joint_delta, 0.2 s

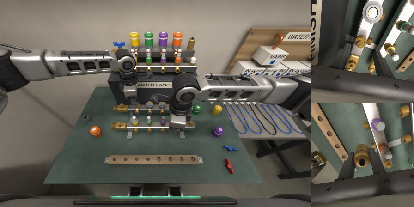R joints 75 32 -89 123 76 -91 10, 321 -76 941, 0 1 -100, 99 -16 0, 31. L joints 88 30 -99 94 88 -80 -17, 457 102 944, 1 0 -100, -99 -12 -1, 51. Torso joints 461. Base. Head 0 50. Camera 117 0 1330, 64 0 -77, 0 -100 0

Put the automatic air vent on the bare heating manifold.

R554556527459569488177490 L485602500540486506665501 B500500500 E500499
